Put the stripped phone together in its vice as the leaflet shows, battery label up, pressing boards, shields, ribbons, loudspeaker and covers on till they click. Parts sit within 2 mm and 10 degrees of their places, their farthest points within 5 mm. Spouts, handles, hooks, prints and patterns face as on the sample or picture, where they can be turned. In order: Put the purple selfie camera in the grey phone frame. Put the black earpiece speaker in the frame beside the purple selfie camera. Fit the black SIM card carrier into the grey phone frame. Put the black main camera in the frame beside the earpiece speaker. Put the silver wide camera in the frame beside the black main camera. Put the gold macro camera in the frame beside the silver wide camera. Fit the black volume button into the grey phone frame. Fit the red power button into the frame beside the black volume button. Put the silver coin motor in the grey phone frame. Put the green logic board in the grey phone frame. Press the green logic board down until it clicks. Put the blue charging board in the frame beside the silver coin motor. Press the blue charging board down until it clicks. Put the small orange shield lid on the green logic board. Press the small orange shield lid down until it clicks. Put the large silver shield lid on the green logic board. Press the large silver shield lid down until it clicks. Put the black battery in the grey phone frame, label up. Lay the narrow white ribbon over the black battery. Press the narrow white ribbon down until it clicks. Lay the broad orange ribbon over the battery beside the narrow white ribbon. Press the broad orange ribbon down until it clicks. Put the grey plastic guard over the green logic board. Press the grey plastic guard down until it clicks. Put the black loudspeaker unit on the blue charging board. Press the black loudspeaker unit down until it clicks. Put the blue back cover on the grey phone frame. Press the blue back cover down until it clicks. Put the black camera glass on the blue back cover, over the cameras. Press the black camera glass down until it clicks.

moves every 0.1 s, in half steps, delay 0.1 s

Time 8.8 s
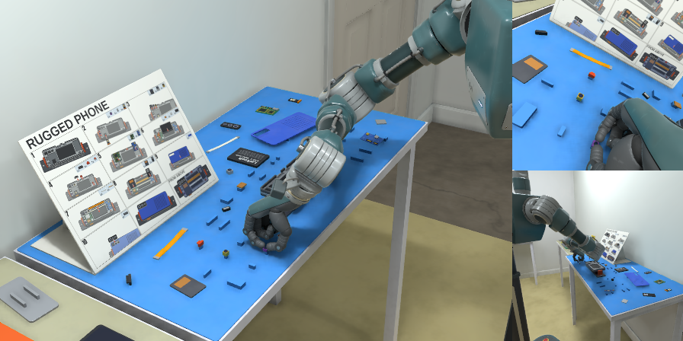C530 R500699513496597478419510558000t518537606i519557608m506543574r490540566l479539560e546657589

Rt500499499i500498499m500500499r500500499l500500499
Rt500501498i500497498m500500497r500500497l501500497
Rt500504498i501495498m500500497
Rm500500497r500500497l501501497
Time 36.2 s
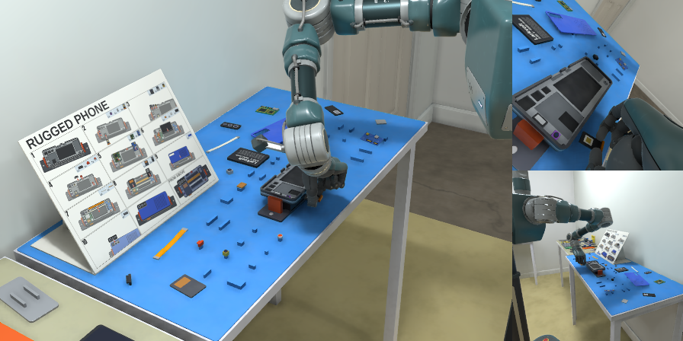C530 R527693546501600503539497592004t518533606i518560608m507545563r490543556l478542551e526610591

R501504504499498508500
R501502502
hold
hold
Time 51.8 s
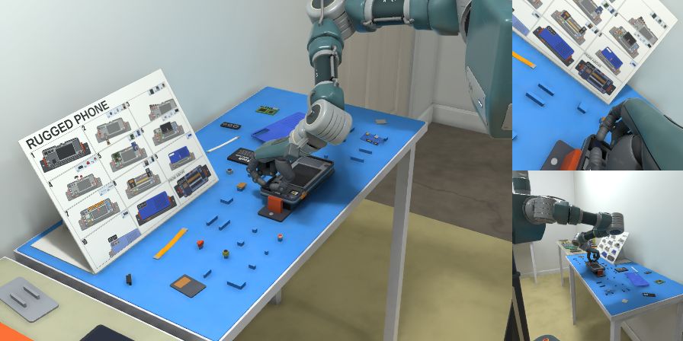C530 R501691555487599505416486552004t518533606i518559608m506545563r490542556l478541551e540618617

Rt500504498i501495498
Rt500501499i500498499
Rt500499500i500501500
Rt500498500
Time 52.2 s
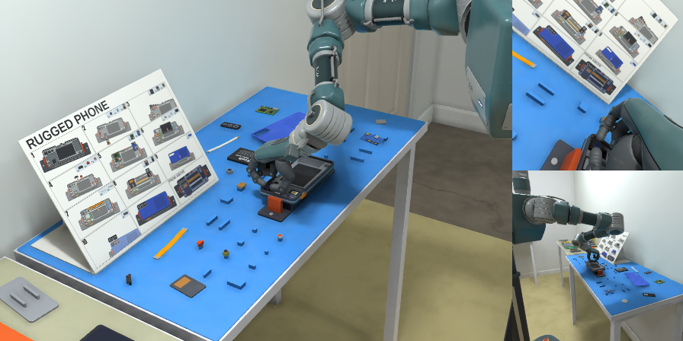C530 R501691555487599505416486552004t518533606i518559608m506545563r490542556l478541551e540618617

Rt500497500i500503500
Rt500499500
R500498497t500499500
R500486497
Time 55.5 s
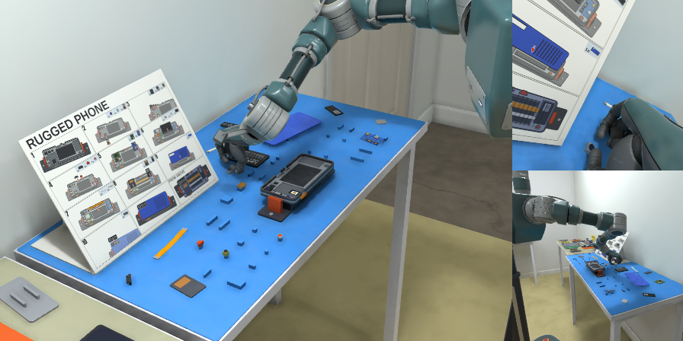C530 R479697591489599513445483582006t518532606i518563608m506543574r490540566l478539559e545618623

R500510497503502500500
R500514497
R500514497
hold
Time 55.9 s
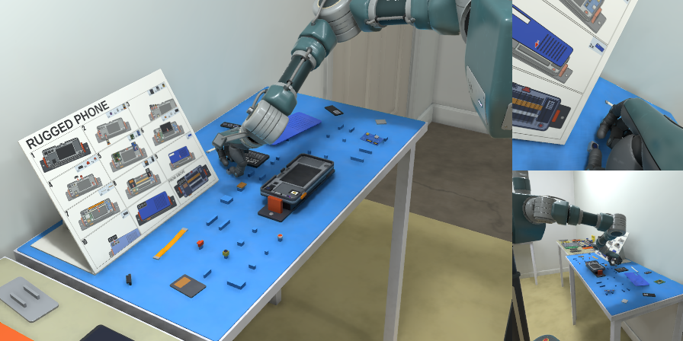C530 R479699591489598514446482582006t518532606i518563608m506543574r490540566l478539559e545619622

hold
hold
Rt500505500i500495500
hold
Ri500495500
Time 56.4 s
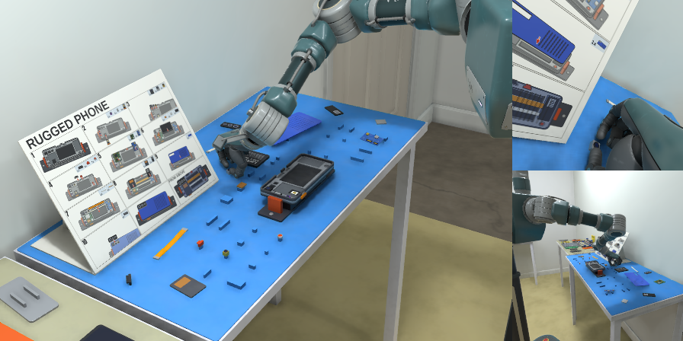C530 R479700591489598514446482582002t518534606i518560608m506543574r490540566l478539559e545620621

Ri501495500
Rt500498499i500499499
Rt500501498i500498498m500501498r500500499l501500499
Rt500502498i500498498m500500497r500500497l501500497
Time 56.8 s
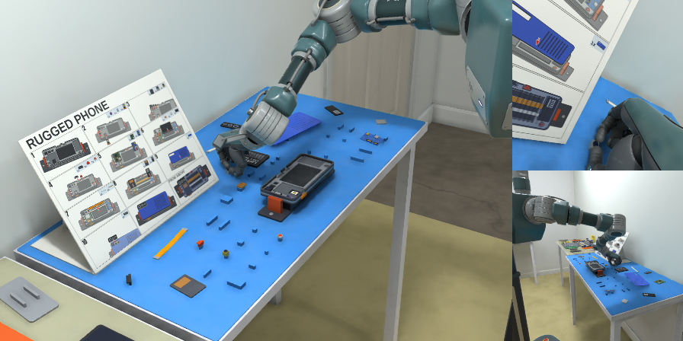C530 R479700591489598514446482582000t518535606i519557607m507543574r490540566l478539559e545620621

Rt500505498i501495498m500500497
Rm500500497r500500497l500500497
Rt500502499i500497499m500500497r500500497
Rm500500497l500500498
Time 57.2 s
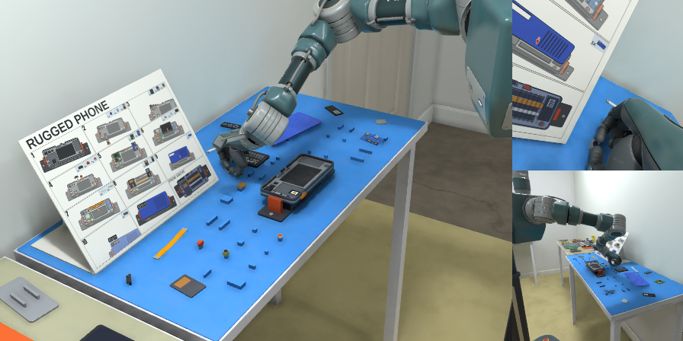C530 R479700591489598514446482582000t518535606i519556607m507544570r490540562l479539556e545620621

R502486499m500500497r500501498l500501498
R503458498
R509430491500498500500
R516416481500496500500e505454518
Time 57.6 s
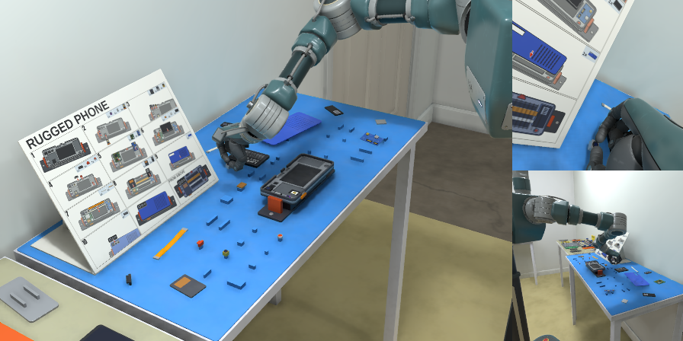C530 R479694591489598514446482582000t518535606i519556607m507544567r490541560l479540554e545618622

R531428464500490500500
R548462439500484500500t500503499i500497499
R562490422499478498500t501504499i501496499m500501499r499501499
R565500415500476500500i501495498m500501498r499501498l500501499
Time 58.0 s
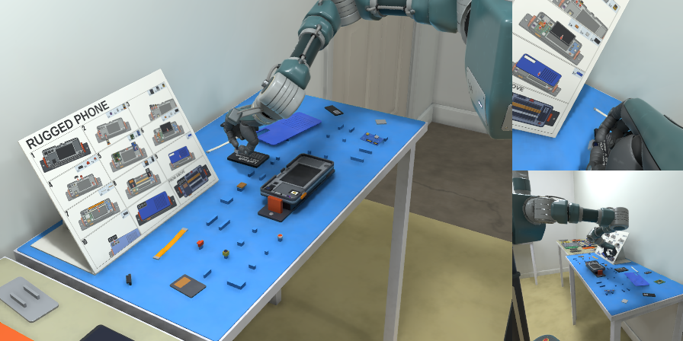C530 R487682581487598513439482577000t518535606i519556608m507544566r490541559l479540553e546611625

R565502415500476500500i501496498m500501498l500501498e481508477
R566506417500476500500t500503498i500498498m500500499l500500499e476508470
R554518430500480500500m500500501l501500501
R537538455i500498499r500500501
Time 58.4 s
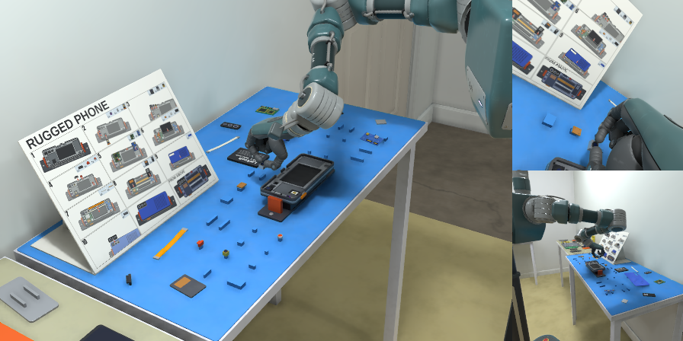C530 R500682564485598510426482565000t518535606i519556608m507545565r490542558l478541552e542613621

R518538477499496498500t500503499
R507522490m500500501
Rl500499501
hold
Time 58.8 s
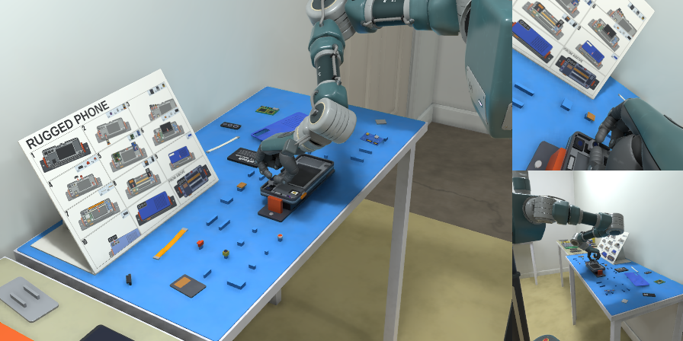C530 R504688559485598509424483563000t518535606i519556608m507544566r490542559l479541553e540618617

hold
R500506500501498502500
R500512500
R502514499
R500510497
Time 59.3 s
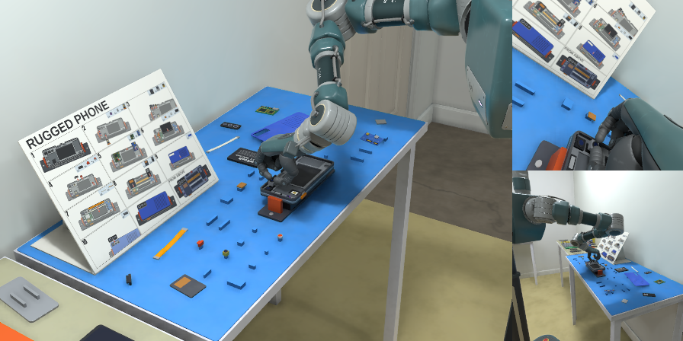C530 R504689560485598510424482562000t518535606i519556608m507544566r490542559l478540554e541619617

R500508497
hold
R502506499t501504498i501496499l501500499
Rt501505498m500500499r500500499l501501499
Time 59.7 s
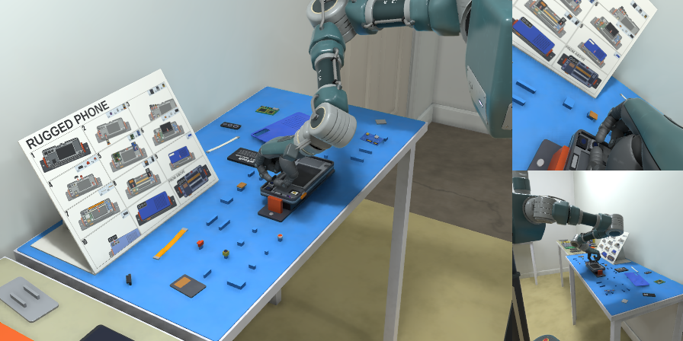C530 R503690560484598510424482562000t517535607i519556607m507544566r490542559l478540554e541620616

Ri501495498m500500498r500501498l500501498
Rt500506497r500501498
R502504499500500497500t500507496m500500498r500501498
R502504499497500492500l500501499
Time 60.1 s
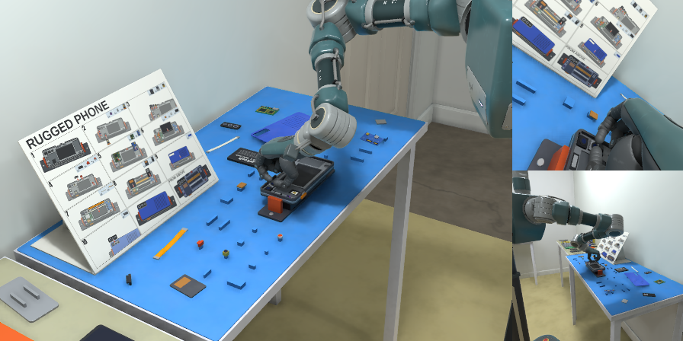C530 R504691560484598509424482562000t518535607i519554606m507545565r490543557l478541552e541620616

R501502502495498486500
R501500504494498485500t501507496e505484511
R500498503495500486500
R500500500496500491500
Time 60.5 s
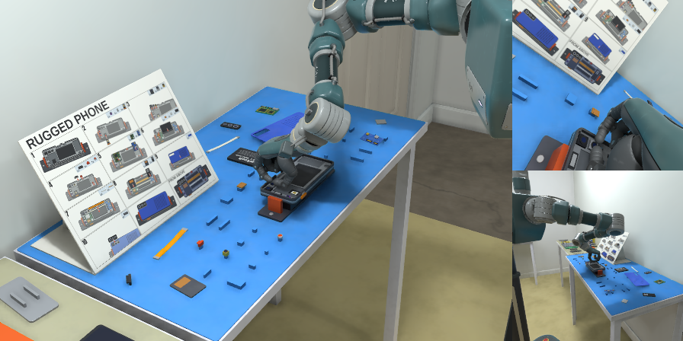C530 R504691560493600507422490562000t517535606i519555607m507545563r490543556l478542551e542618618

Ri501494497m500501499
R500500497
hold
Rt501506498i501495498
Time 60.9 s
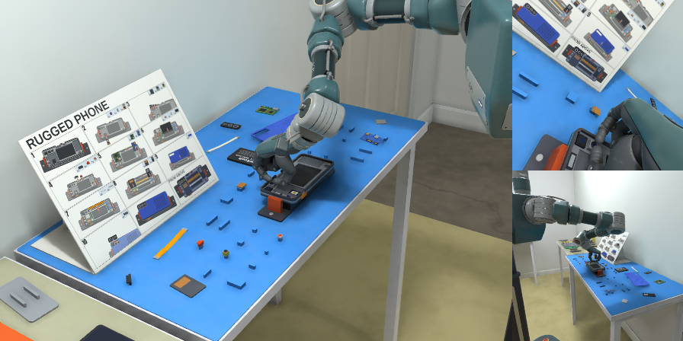C530 R504691560497600505422495562000t518536606i519555608m507545563r490543556l478542551e542617619

R502502499t500504498i500497498m500500501
Rt500503499m500499502r500499501l501499501
Rm500499503r500499502l501499502
Rr500499502l501499502
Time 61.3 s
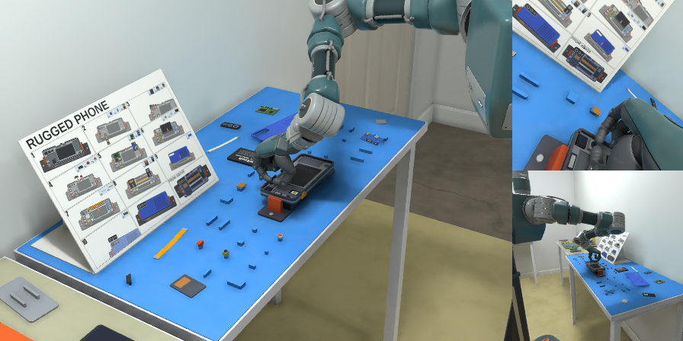C530 R504691560497600505422494562000t517536606i519555608m507545563r490543556l478542551e542617619

R502504499m500500502
hold
Rr500500501
Rt500503499i500499500
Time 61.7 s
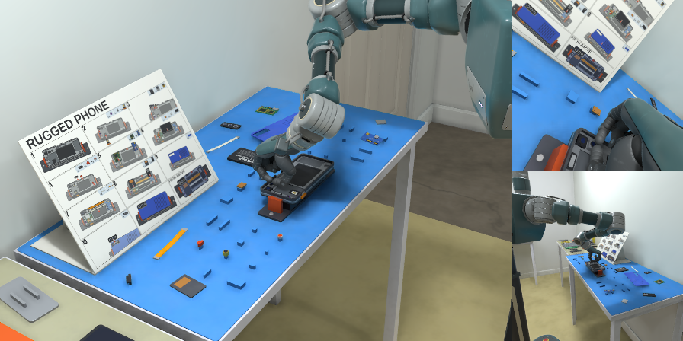C530 R504691560497600505422494562000t517536606i519552606m507544566r490542558l478541553e542617619

Rt500504498i500499500m500500499r500500499l500500499
Rt501503499m499500500r500500499l501500500
Rt501501500i500503501m500499503r500500502l500500502
Rt500498501i499506502m500500504r500499505l501499506
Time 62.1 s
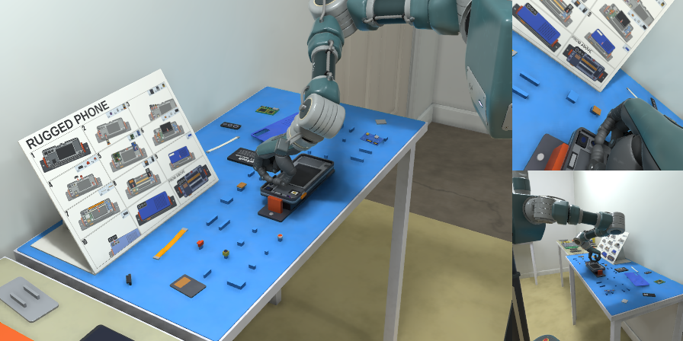C530 R504691560497600505422494562000t517537605i519551606m507544566r490542558l478541553e542617619

Ri499507502m500501505r500499504
Ri499506501m500501504l500499504
Rt500499500i499507502m500500502r500500502
Ri498507502m500500502r500500502
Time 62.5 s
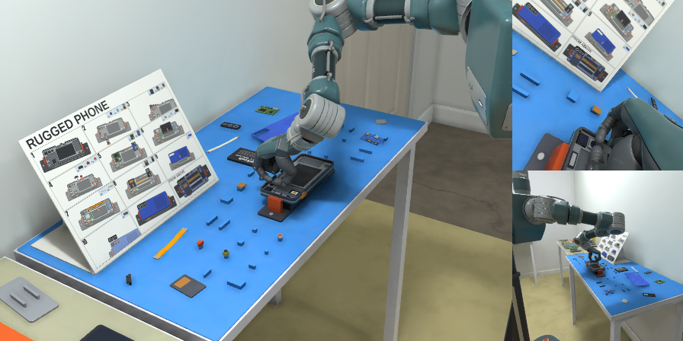C530 R504691560497600505421495562000t517536606i519554606m506545571r490541563l479540559e542617619

Ri498508503r500500502
R498490501i498508503
R498476501i498509504m500499501r500499501
R500474500i499503501
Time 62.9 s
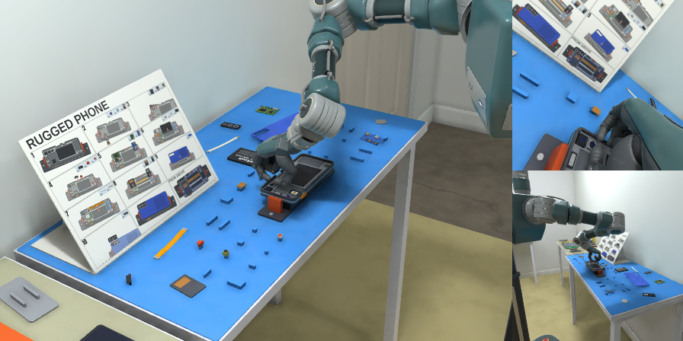C530 R504690560497600505422494562003t517535606i518561608m507545573r490541565l478539560e542617619

R502486499i500497499m500499501
Ri501496499
hold
hold
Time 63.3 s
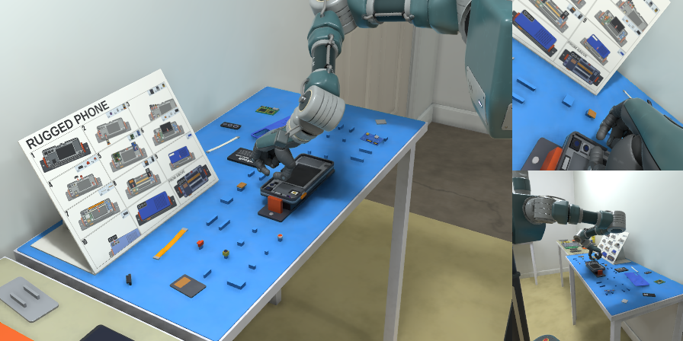C530 R504687560497600505422494562002t517535606i518560608m507543574r490540566l478539560e542615620

hold
hold
R502500496
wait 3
R496480483501500502500t500498500i499502499
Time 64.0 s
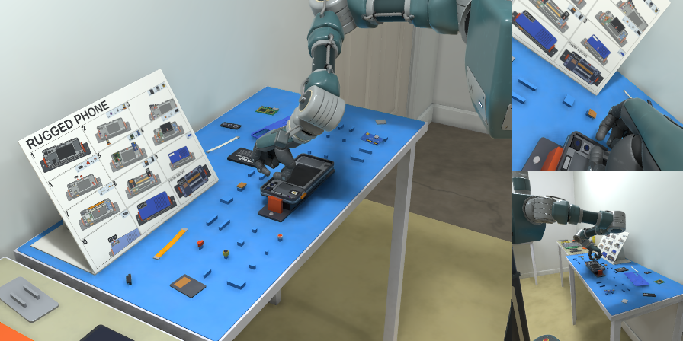C530 R504687560497600505422494562001t517535606i518560608m507543574r490540566l478539560e542616620

R489464464e475482471
R475470437502498503500t500498500i500501500e459488446
R463486416502498506500e451502424
R458498405503498508500e450510408
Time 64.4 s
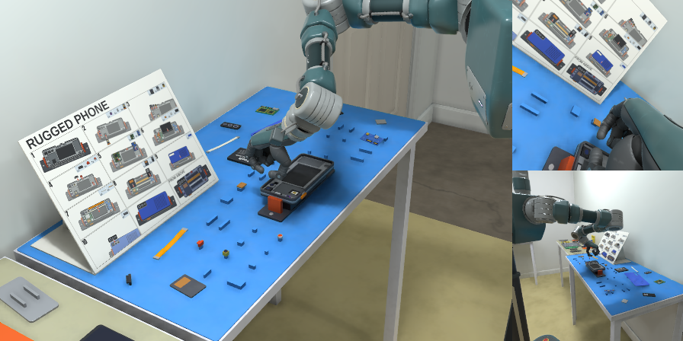C530 R500681551495600506421492561004t517533606i518561608m507543574r490540566l478539560e537613614

R458500405503498508500
R458498405503496508500
R458498405503496508500
R458500405503496508500e475504405
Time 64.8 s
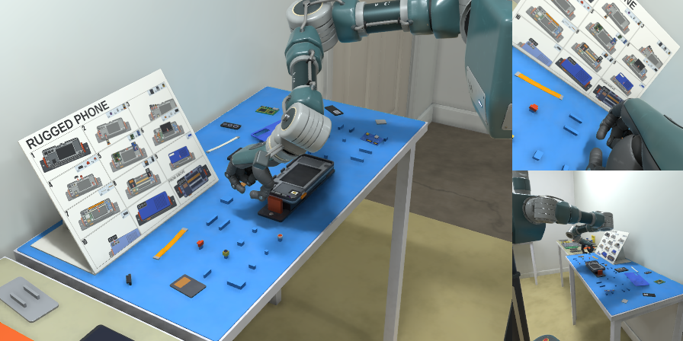C530 R490681531490599508421487559004t517533606i518561608m507543574r490540566l478539560e528616595

R460506408502496506500e481506408
R466530424502498506500e491518418
R474558442e500532431
R485570464500498503500e507538454
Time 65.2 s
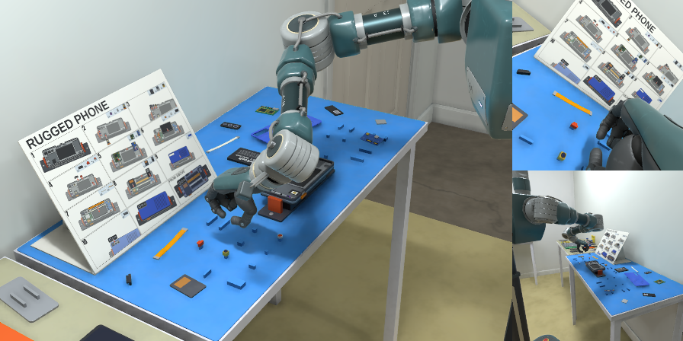C530 R482685513486599509420483558004t517533606i518561608m507543574r490540566l478539560e524618575

R495564482e508534473
R499540496500500503500
hold
hold
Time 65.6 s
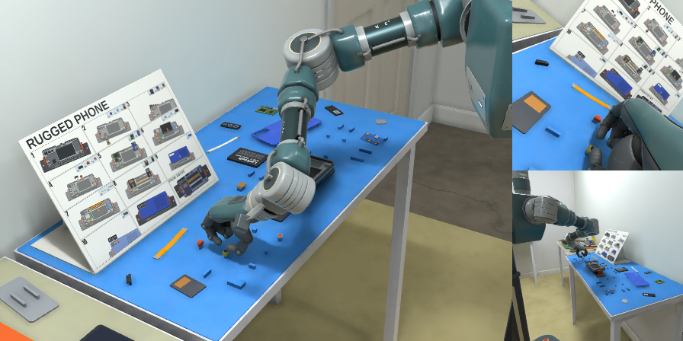C530 R480695510485598509420482558004t517533606i518561608m507543574r490540566l478539560e525625568

hold
hold
hold
R501500502
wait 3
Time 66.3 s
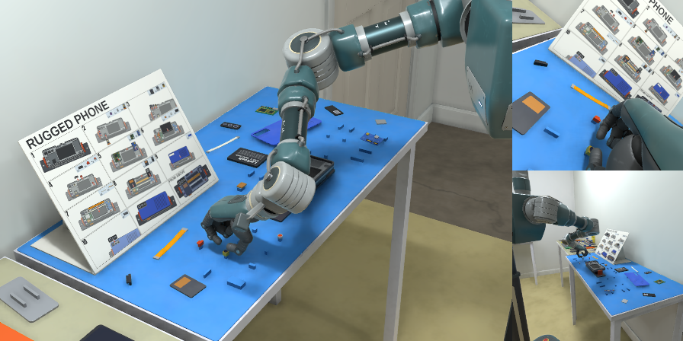C530 R480695510484598509420482558004t517533606i518561608m507543574r490540566l478539560e525625568

R504506499
R504512499
R503516498
R502516499
hold
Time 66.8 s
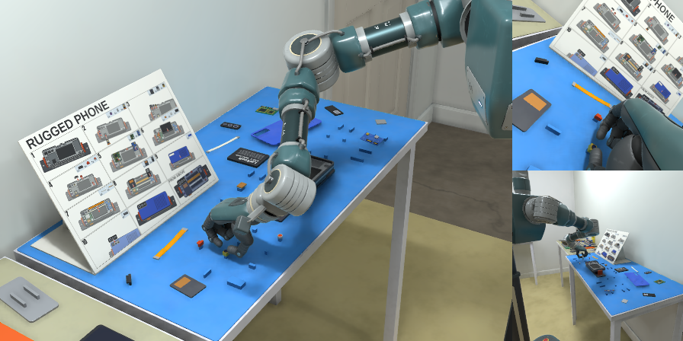C530 R480697510485598509420482558004t517533606i518561608m507543574r490540566l478539560e526626568

hold
R502500499
hold
Rt500503500i500497500
Rt500505500i500495500
Ri500495500
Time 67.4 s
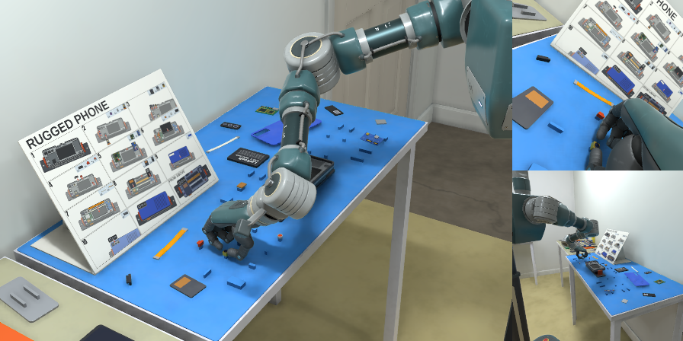C530 R480698510485598509420482558004t517533606i518560608m507543574r490540566l478539560e526627567

Ri501495500
Rt500497500i500499499
Rt501500498i501497497m500500499r500501499l501500499
Rt501503497i501496497m500500497r500500497l501500497
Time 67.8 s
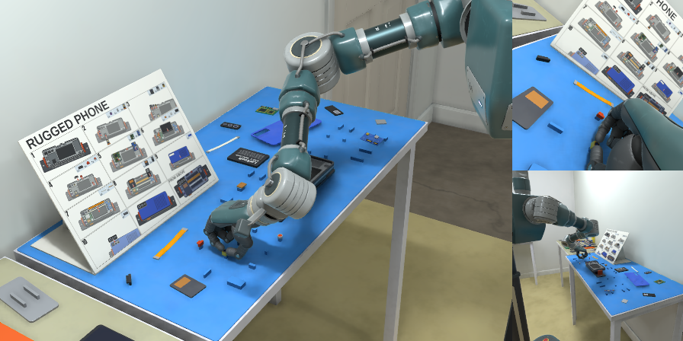C530 R480698510484598509420482558000t517536607i519556609m507543574r490540566l478539560e526627567

Ri501495498
Rm500500497r500500497l501500497
Rt500505498m500500497r500500497
Rm500500497r500500497l500500498
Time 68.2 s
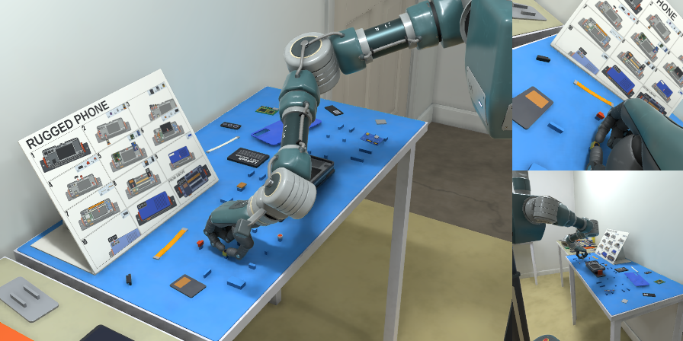C530 R480698510485598509420482558000t518535606i519555607m507543571r490540563l479539556e526627567

R503496500m500500497r500500497l500500498
R502470503
R503440508m500500497r500501497l500501498
R512424524e489450540
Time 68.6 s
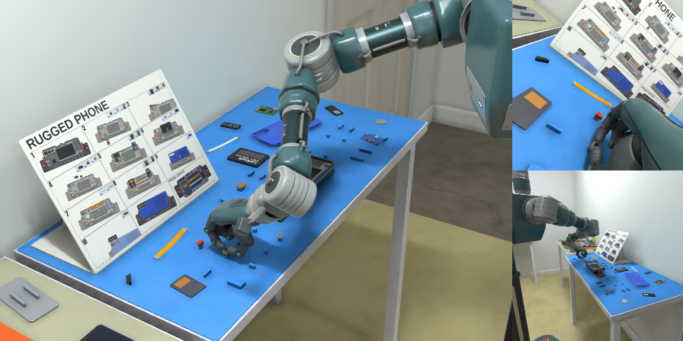C530 R480696510484598509420482558000t517535606i519555608m507543567r491540559l479539554e525626568

R523428547m500500497l500501498
R536454572m500501498r499501499
R545484591
R550502599e522490597
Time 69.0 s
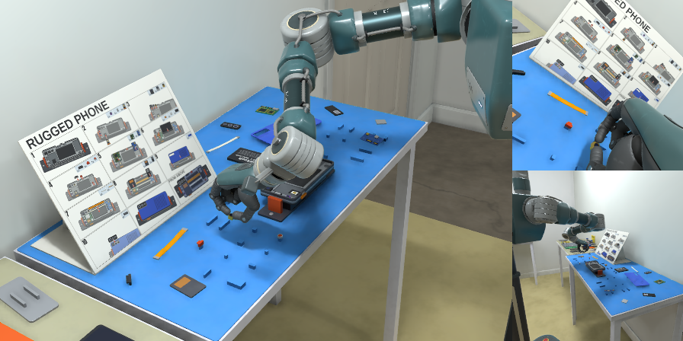C530 R485682520484598509420482558000t517535606i519555608m507544564r490541557l479541552e524617580

R550504599m500501499r500502499l500501499e528484598
R550504599499500498500e536488597
R550504599e544488597
R549508597e549486593
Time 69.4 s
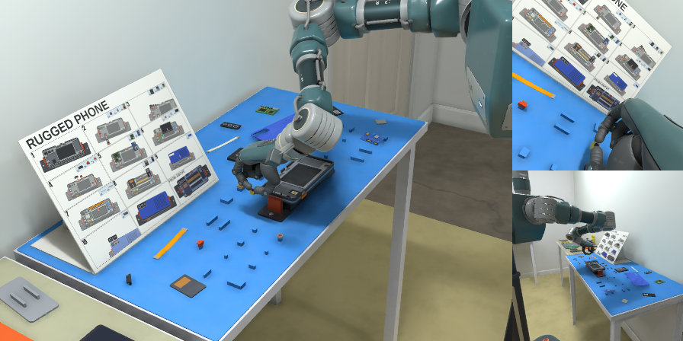C530 R495682541484598508420482558000t517535606i519555608m507545563r490543556l478542551e531615601

R547512591
R537528569
R524540544
R510532517
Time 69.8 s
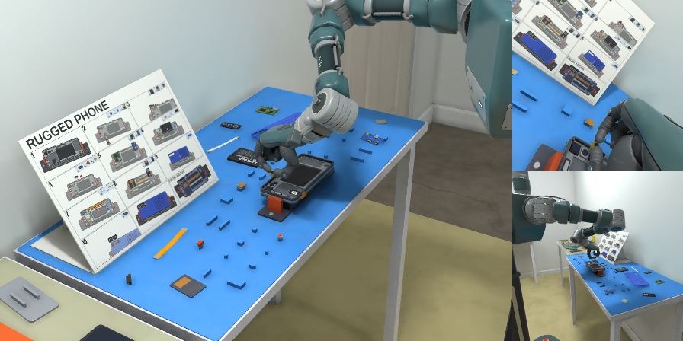C530 R504685560484598508420483558000t517535606i519555608m507545563r490543556l478542551e541614619

R503512505
hold
hold
R502508496499504498500
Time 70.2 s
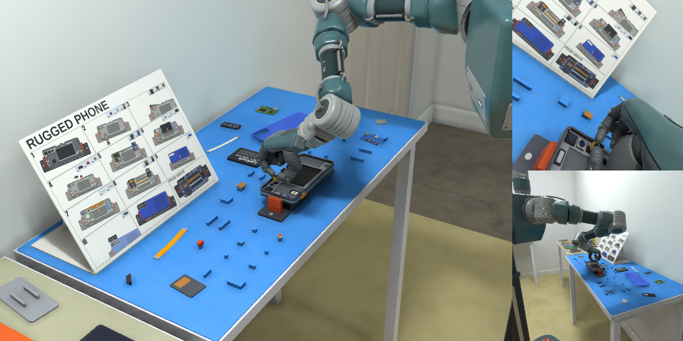C530 R505688563485598508420483558000t517535606i519555608m507545563r490543556l478542551e543616621

R502514496498506497500
R500514497
R500508497
hold
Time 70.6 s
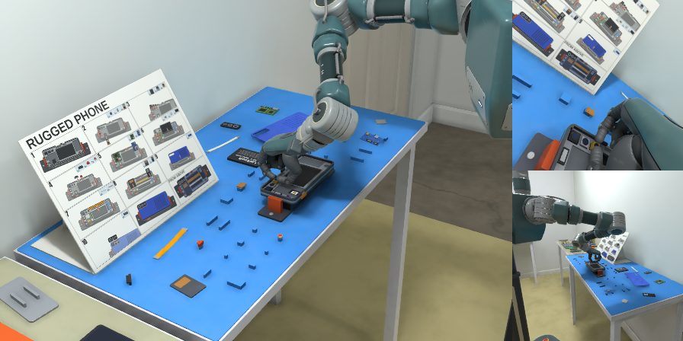C530 R505691562487599508422485560000t517535606i519555608m507545563r490543556l478542551e543617620

R503504498
R502504499
hold
hold
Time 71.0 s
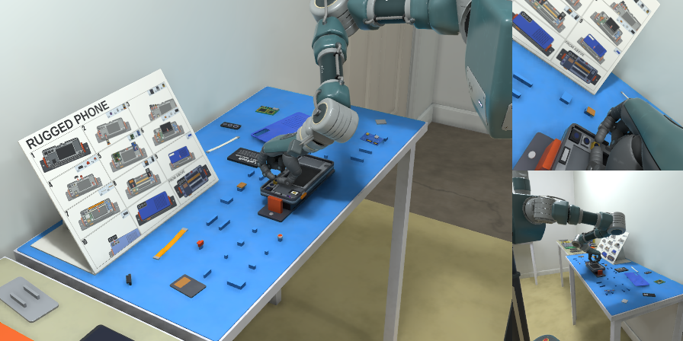C530 R505691562486599508421485560000t517535606i519555607m507545563r490543556l478542551e543617620

Rt500502499i500498499
Rt500500499i500500501
Rt500499500i500501500
Rt500498500i500502500
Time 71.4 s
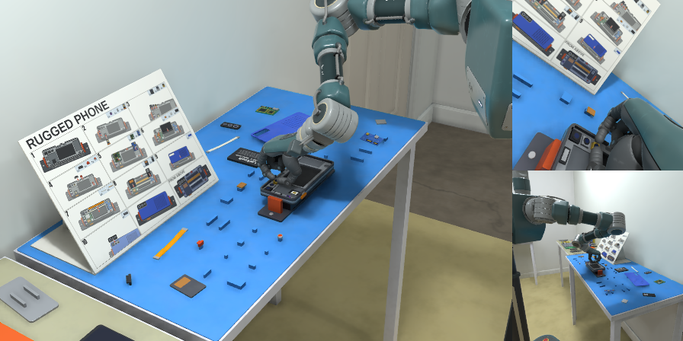C530 R505691562486599508421485560001t517534606i519555607m507545563r490543556l478542551e543617620

Ri500503500
Rt500499500
R502492499t500501500
R502476499e499480506
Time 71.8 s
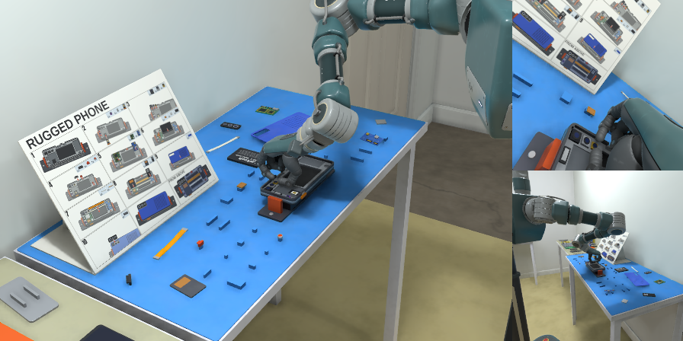C530 R505691562487599508421485560004t517533606i519557607m507545563r490543556l478542551e543617620

R502472499i499502501m500499503r500499502l500499502
Rm500498507r500499504l500499503
Rm500498507r500497505l501498506
Rm500500506r500499506l500499504
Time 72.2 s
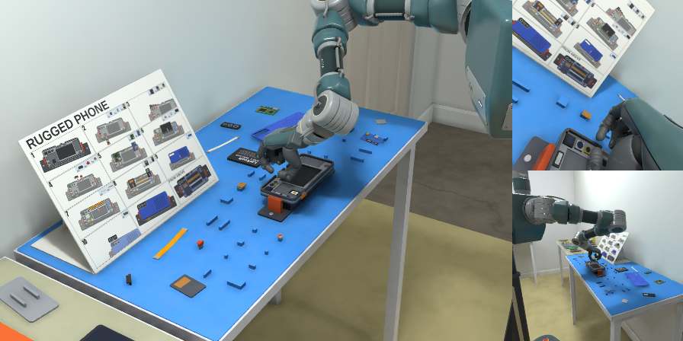C530 R505687563487599508421485560003t517534606i518559608m507543568r490542559l478541553e543615621

Rm500500505r500500504l500500502
R500492497m500500502r500501503l500500502
R500478497m499500502r500500502
R502470499
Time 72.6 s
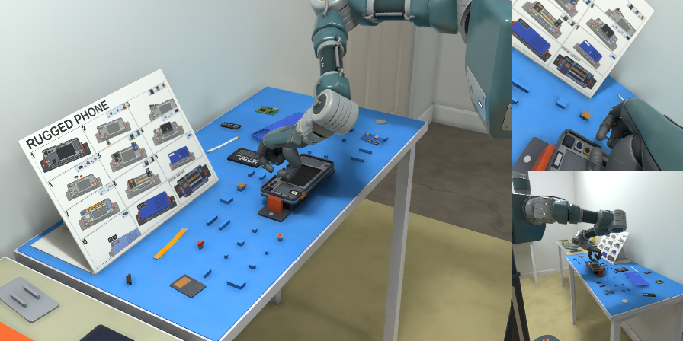C530 R505686562487599508421485560003t517534606i518560608m507543573r490541564l478540557e543614621

R503470500r500499501l501500501
R502476499r500499501l501500501
hold
Rl500499501
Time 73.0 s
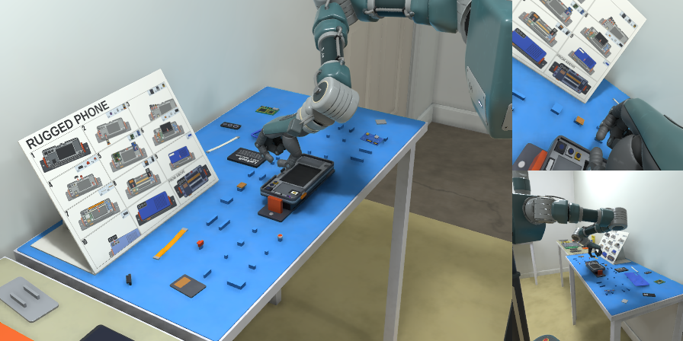C530 R505680563486599508421485560003t517534606i518560608m506543574r490540566l479540559e543612622

hold
Rl500500501
hold
hold
R502502496
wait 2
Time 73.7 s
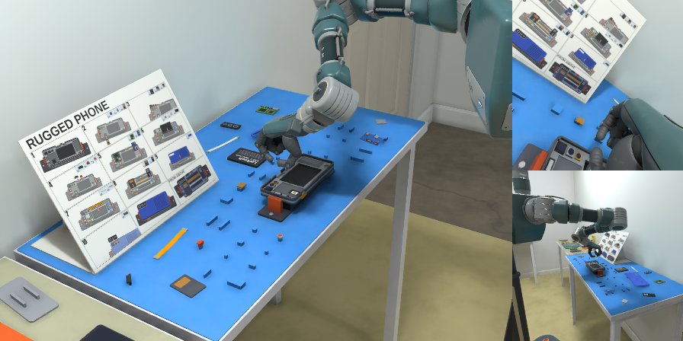C530 R505680562487599508421485560003t517534606i518560608m506543574r490540566l479539560e543612622

hold
R503500498 B501502499
B504510499
B509521500
B514532500
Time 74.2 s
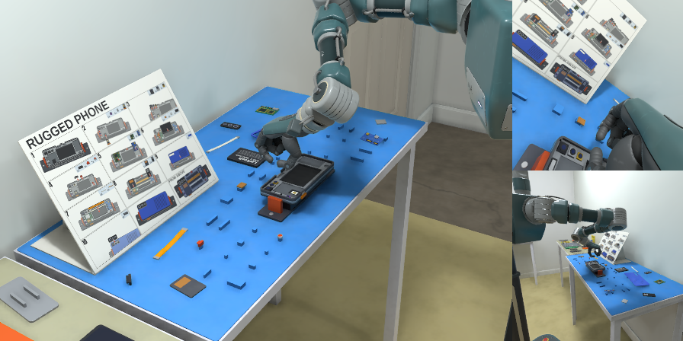C530 R505680561486599507422485560003t517534606i518560608m506543574r490540566l479539560e543612621

B518541500
B522549500
B524555500
B526559499
